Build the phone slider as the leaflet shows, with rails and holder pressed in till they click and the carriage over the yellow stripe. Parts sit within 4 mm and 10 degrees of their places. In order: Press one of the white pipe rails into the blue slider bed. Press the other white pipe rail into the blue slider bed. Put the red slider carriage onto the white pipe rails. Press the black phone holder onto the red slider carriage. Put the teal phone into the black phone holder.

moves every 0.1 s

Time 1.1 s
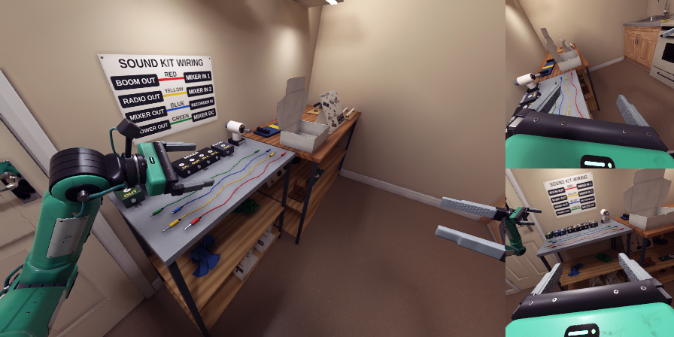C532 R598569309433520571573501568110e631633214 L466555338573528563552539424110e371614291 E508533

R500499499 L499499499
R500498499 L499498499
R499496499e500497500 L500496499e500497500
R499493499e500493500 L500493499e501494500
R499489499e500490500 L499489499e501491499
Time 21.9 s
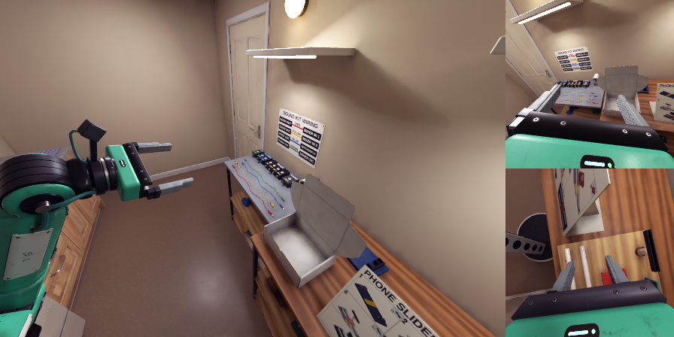C534 R647659202487591540586490550060e567619147 L447554332561528574564539433110e362614270 E498534

E380517
E360520
E348522
E345522
E350521
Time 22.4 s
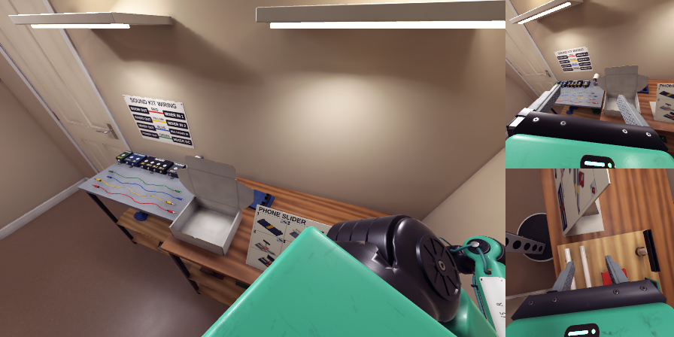C540 R618656314462591519526490596060e600616220 L385551265491528596592539498110e368611161 E453540

E364519
E386516
E414512
E447508
hold
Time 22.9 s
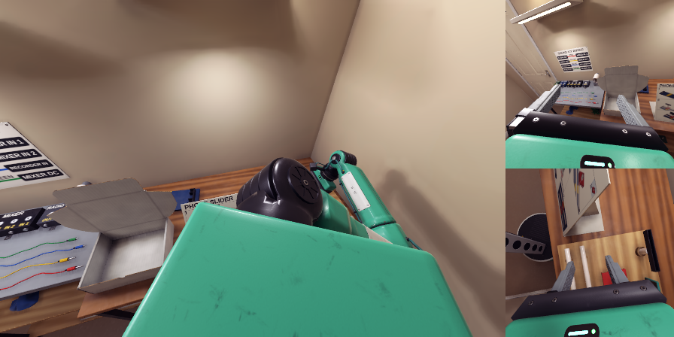C544 R556654363458591498474490596060e588614273 L379549204444528578581539544110e418609105 E423545

hold
hold
hold
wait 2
R509505497
R518513493
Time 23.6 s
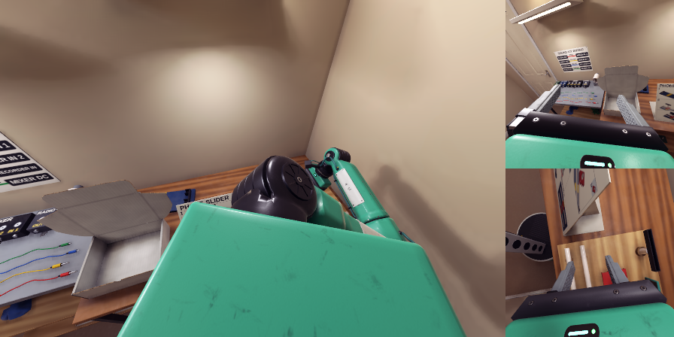C545 R555655364458591497472490596060e587614274 L380549201442528577580539546110e420609104 E422545

R527523489501500501500
R532531488502499502500
R534536487502499502500e493506487
R534539488502499501473e492508490
R532541488502499501500e493507495
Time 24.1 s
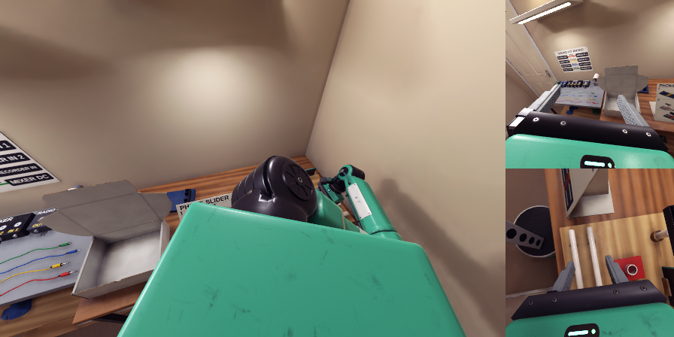C545 R572673357455589498471487595054e584615267 L380549201443528577580539546110e420609104 E422545

R529542489502499501500e494507499
R524539491501499501500e494508502
R519534493501499500500e495508504
R512525496
R507516498
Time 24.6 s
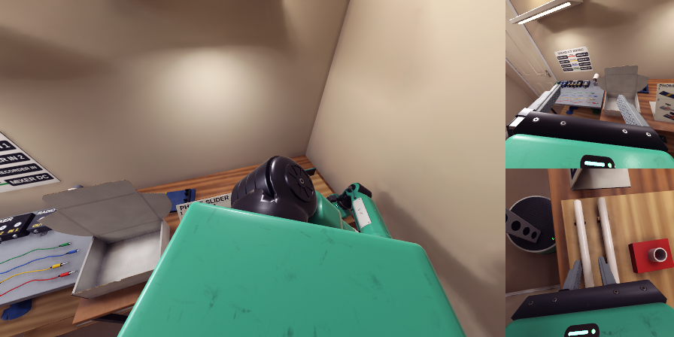C545 R583693353453588499469484594033e581620268 L380549201443528577580539546110e420609104 E422545

R504509499
R502505500
hold
hold
R500500500
hold
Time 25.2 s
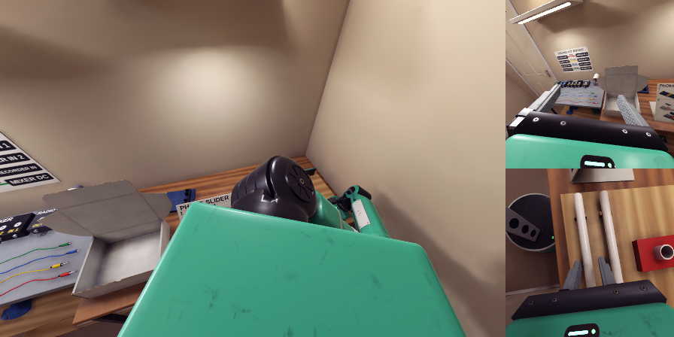C545 R584695352454589499469484594033e581620269 L380549201442528577580539546110e420609104 E422545

R500502500
R499510500
R499519500500501501500
R500521500
R500518500
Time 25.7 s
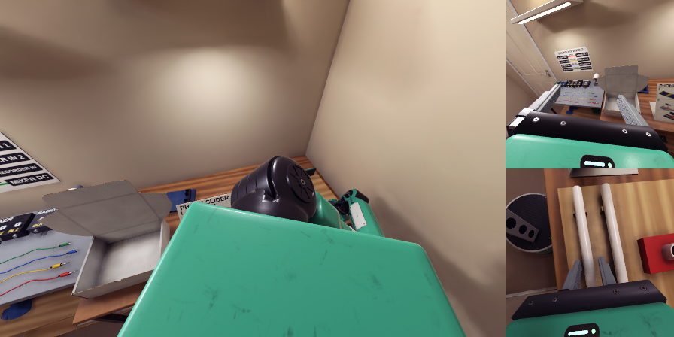C545 R584702352453588500470484594033e580622271 L380549201443528577580539546110e420609104 E422545

R501513500e494507503
R501508500
R500503500
hold
R500500500500500500467
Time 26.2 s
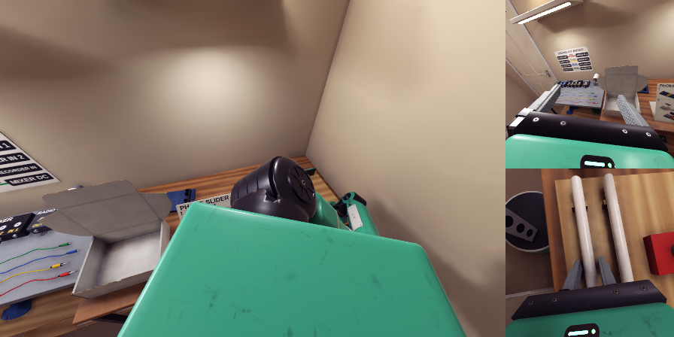C545 R584706352453588500470484594033e578624272 L380549201442528577580539546110e420609104 E422545

hold
hold
hold
R501499500
R501494500
R500487501
